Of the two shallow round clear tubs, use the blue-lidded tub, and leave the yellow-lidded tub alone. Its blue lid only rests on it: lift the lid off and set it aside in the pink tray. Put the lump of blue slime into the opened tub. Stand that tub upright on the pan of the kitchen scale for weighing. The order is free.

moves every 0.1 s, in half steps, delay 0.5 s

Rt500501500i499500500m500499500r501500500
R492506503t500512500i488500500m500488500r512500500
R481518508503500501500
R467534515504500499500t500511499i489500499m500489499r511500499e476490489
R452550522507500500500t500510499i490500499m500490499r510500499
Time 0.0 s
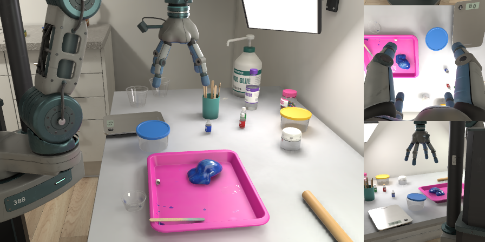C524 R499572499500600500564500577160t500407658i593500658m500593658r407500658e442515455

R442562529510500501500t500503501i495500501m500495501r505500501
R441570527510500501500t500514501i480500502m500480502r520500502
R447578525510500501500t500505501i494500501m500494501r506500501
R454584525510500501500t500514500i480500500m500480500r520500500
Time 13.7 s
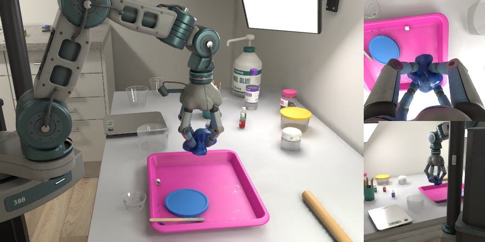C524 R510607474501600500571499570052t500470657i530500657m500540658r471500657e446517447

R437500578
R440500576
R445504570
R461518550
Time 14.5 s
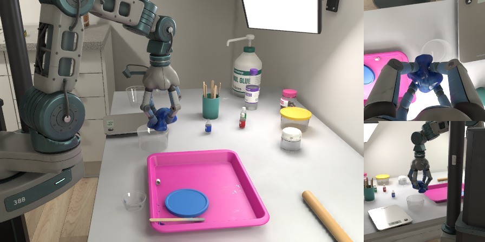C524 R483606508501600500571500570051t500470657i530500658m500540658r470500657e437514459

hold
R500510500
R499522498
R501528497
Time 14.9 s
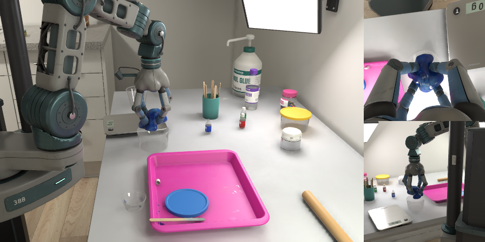C524 R478611514500600500571500570051t500470657i530500658m500540658r470500657e438515462

R501528497
R500528500
R500526500
R500516500
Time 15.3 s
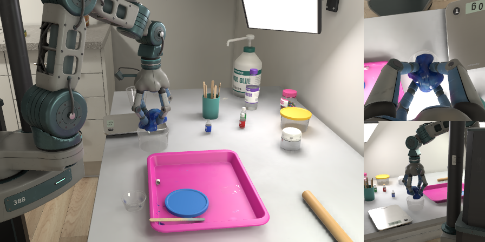C524 R478612513500600500571500570051t500470657i530500658m500540658r470500657e438515463

hold
hold
Rr500500501
Rt500498500i502500499m500499499r498500500
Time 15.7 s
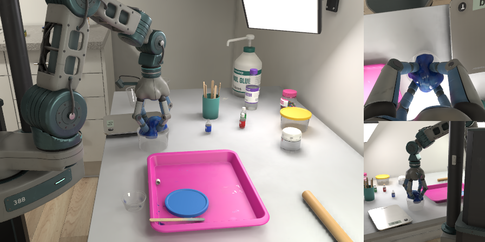C524 R478618513500600500571500570051t500470657i530500658m500540658r470500657e440516465

Rt500494500i506500499r494500500
Rt500491500i509500500m500499500r491500500
Ri508500500r492500500
Ri506500500
Rt500497500i502500500r496500500
Rm500501500
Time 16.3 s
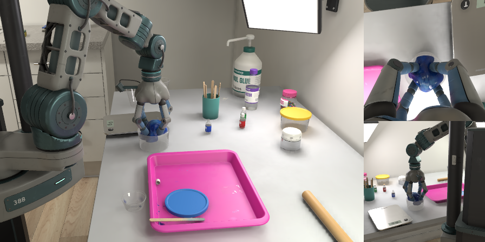C524 R478620513500600500571500570052t500469657i531500657m500540658r469500657e440516465

R499498498r496500501
R497488499t500497501
R497478499r496500501
R498480501t500499500r499500500
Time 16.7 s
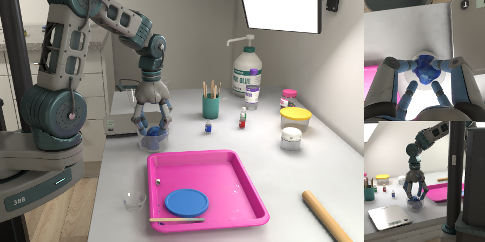C524 R478620513500600500571500570058t500462657i539500657m500539658r462500657e440516465

Rt500501500r501500500
hold
hold
Rt500488500i513500500m500512500r489500500
Rt500476500i524500500m500524500r476500500
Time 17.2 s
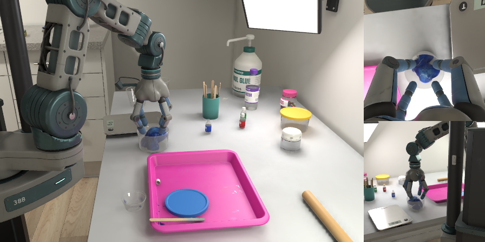C524 R478617513500600500571500570061t500459658i539500657m500539658r459500658e439515464

Rt500473500i528500500m500528500r472500500
hold
hold
hold
R502508499
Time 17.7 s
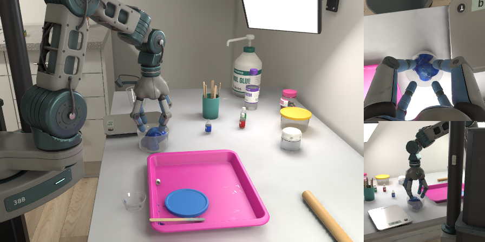C524 R478616513500600500571500570072t500454658i545500658m500545658r455500658e439515464

R502524499
R503536501
R503540501
R500532500
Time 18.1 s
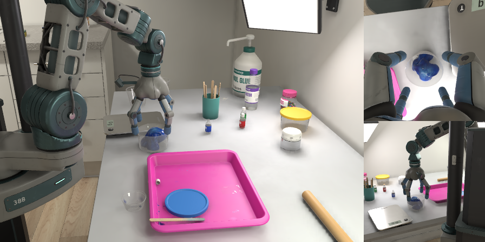C524 R478616513500600500571500570118t500431658i568500658m500568658r431500658e439515464

R500516500
hold
hold
Rt500504500i495500500m500496500r504500500
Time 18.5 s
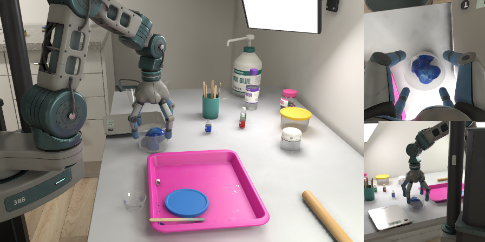C524 R478622513500600500571500570119t500431658i569500658m500569658r431500658e442517467

hold
Rt500504500i495500500m500496500r504500500
Rt500504500i495500500m500496500r504500500
Rt500504500i495500500m500496500r504500500
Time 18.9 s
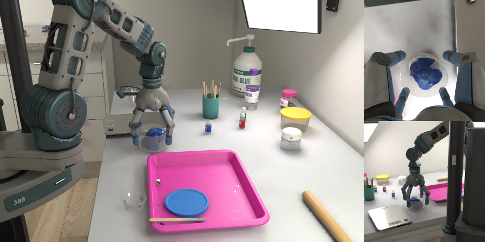C524 R478625513500600500571500570119t500431658i569500658m500569658r431500658e442517467

Rt500504500i495500500m500496500r504500500
Rt500504500i495500500m500495500r504500500
Rt500504500i495500500m500495500r505500500
Rt500505500i495500500m500495500r505500500
Rt500505500i495500500m500495500r505500500
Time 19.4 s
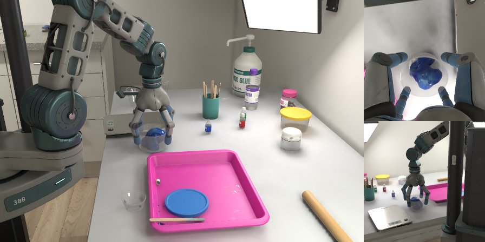C524 R478625513500600500571500570107t500437658i562500658m500564658r436500658e442517467

Rt500499500i501500500m500495500r505500500
Ri501500500m500500499r500500499
Rt500505499i493500499m500494499r506500499
Rt500510499i486500499m500488499r512500499
Rt500513498i481500497m500483498r517500498
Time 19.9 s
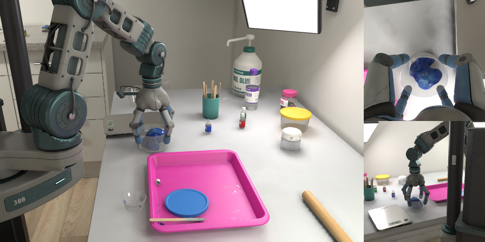C524 R478625513500600500571500570096t500442658i557500658m500558658r442500658e442517467

Rr517500498
hold
Rt500510499
hold
R500496500
R500484500
R498468501
R495448511
R489436527
R480454557
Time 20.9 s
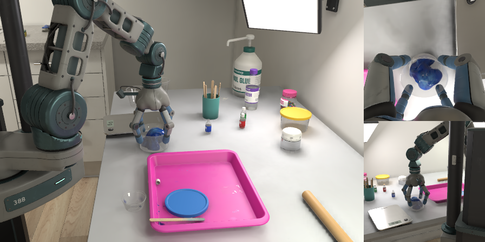C524 R478625513500600500571500570091t500445657i555500657m500555657r445500657e442517467

R469478580
R466494594
R465498595
R464500594
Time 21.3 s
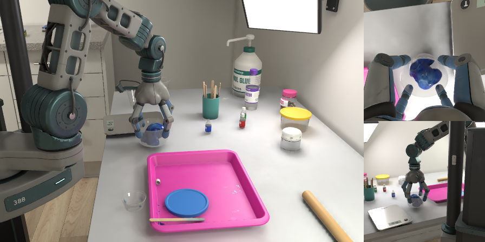C524 R478617515500600500571500570091t500445657i555500657m500555657r445500657e439515465

R464502594
R467510584
R473520568
R485528539
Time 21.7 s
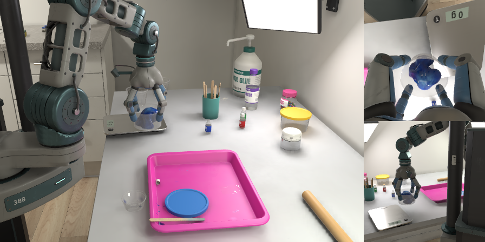C524 R471612532500600500571500570091t500445657i555500657m500555657r445500657e438517477

R494532516
R499526503
R500516500
Ri484501498r516501498
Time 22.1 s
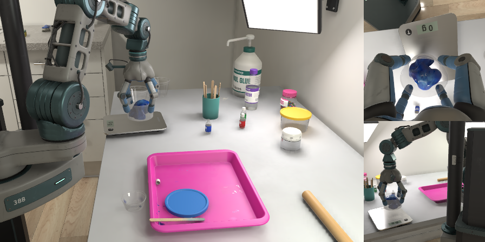C524 R464614551500600499571501570091t500445657i555500657m500555657r445500657e438521491

hold
hold
R500500500t500507499i488501498m500488498r512501498
Rt500502500i496500500m500496500r504500500
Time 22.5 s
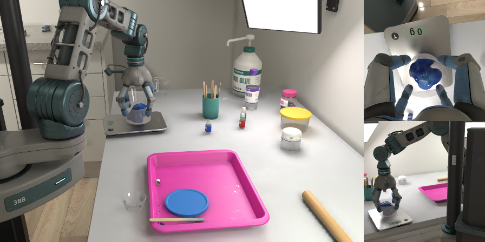C524 R462620555500600500571500570091t500445657i555500657m500555657r445500657e438523495

Rt500499500i501500500m500501500r499500500
Rt500497500i503500500m500503500r497500500
Rt500495500i505500500m500505500r495500500
Rt500483500i517500500m500518500r483500500
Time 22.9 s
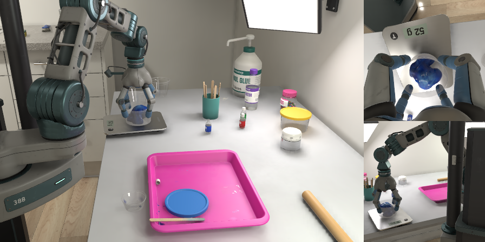C524 R462621555500600500571500570091t500445657i555500657m500555657r445500657e438523495

Rt500485500m500516500r485500500
Rt500491500i511500500m500511500r490500500
hold
hold
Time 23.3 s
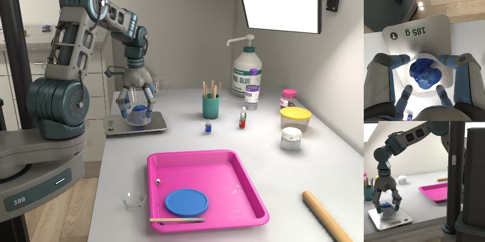C524 R462621555500600500571500570096t500442657i557500657m500557657r442500657e438523495

R499496498
R499484498
R500466500
R500444500
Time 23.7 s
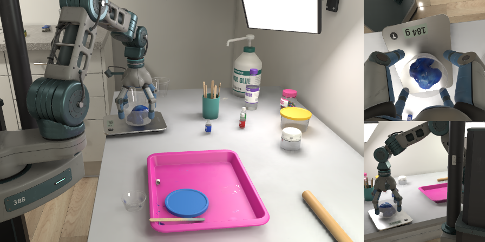C524 R462621555500600500571500570126t500427657i572500658m500572658r428500658e438523495

R500426500
R500414500
R500414500
R499424498
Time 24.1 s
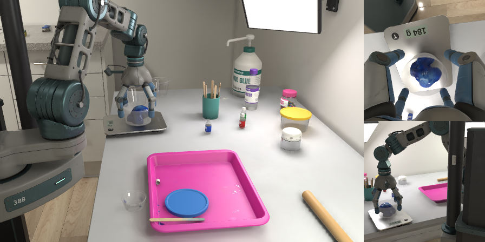C524 R462617554500600500571500570126t500427657i572500658m500573658r428500658e438522493

R499442498
R500468500
hold
hold
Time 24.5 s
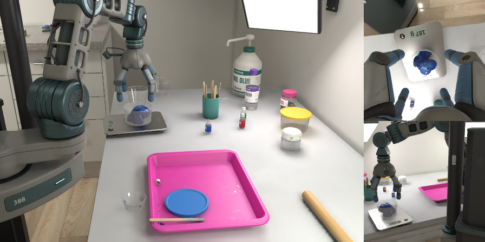C524 R462600554500600500571499570126t500427657i572500658m500573658r428500658e435519489

hold
hold
hold
hold
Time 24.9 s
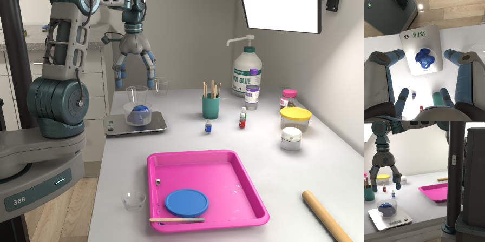C524 R462592554500600500571500570126t500427657i572500658m500573658r428500658e434518488

hold
hold
hold
hold
